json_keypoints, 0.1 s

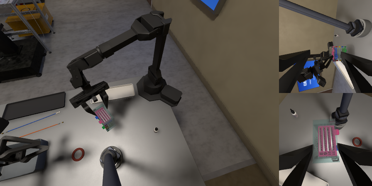R 133 -124 182, -43 18 -89, 23 97 9, 50. L 155 76 269, -60 -76 -27, 17 20 -96, 66. Camera -121 -56 653, 30 -43 -85, -82 -57 0
{"right": {"points": [184.7, -145.8, 288.0, 125.4, -157.8, 178.7, 141.2, -90.2, 184.9]}, "left": {"points": [226.0, 167.4, 300.8, 161.8, 85.2, 227.5, 147.3, 67.6, 310.4]}}

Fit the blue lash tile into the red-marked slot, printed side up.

{"right": {"points": [192.4, -165.7, 263.4, 130.6, -179.2, 156.4, 145.5, -116.2, 159.4]}}
